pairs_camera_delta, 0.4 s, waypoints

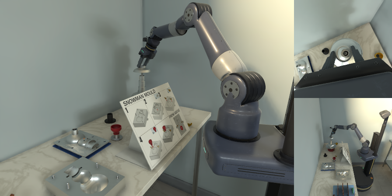R -32 -213 1244, -41 71 57, 64 -22 73, 51. Base. Camera 504, 0 -96 -29

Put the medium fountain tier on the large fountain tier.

position x=-1 y=+69 z=+21 rotation rx=+0.1 ry=-0.2 rz=+0.6 grip=-10 | base forward=+0 left=+0 turn_left=+0.0
